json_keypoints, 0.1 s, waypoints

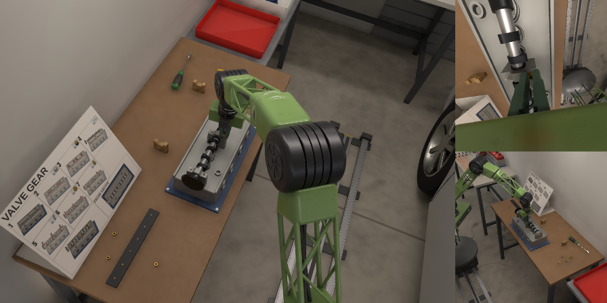R 909 -127 145, 0 0 -100, -65 -76 0, 9. Base. Camera 194 300 1205, 50 -31 -81, -40 -91 11
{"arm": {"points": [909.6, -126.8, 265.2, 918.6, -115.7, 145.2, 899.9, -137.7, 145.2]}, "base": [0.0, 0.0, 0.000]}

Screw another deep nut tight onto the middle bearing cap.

{"arm": {"points": [909.6, -127.1, 265.6, 918.0, -122.0, 145.6, 900.6, -131.8, 145.6]}, "base": [0.2, -0.2, 0.000]}
